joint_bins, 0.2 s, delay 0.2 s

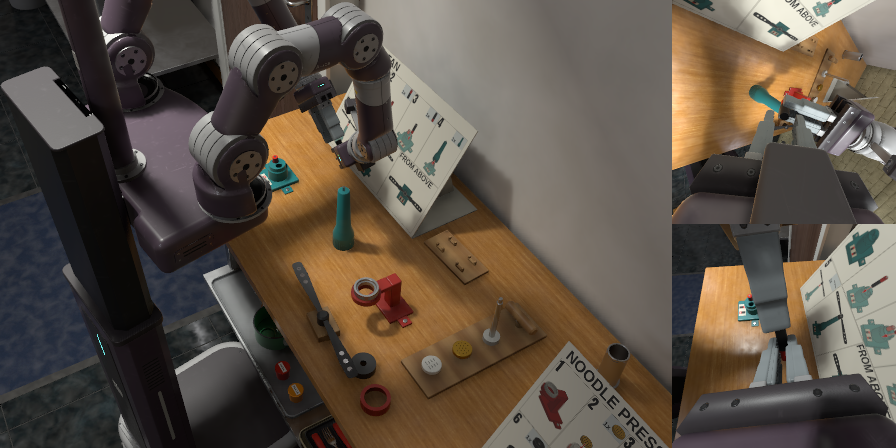R joints 3 32 51 90 96 45 -1, 422 -50 1003, 20 69 -69, 98 -14 14, 12. L joints -7 24 60 73 74 47 -58, 418 -13 1031, -1 -70 -71, 0 -71 70, 28. Torso joints 878. Base. Camera -392 -1046 2121, 43 54 -72, 78 -62 0

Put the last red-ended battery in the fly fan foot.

128 128 128 128 128 128 128 1 126 131 129 126 131 127 127 77 128 128 128 128
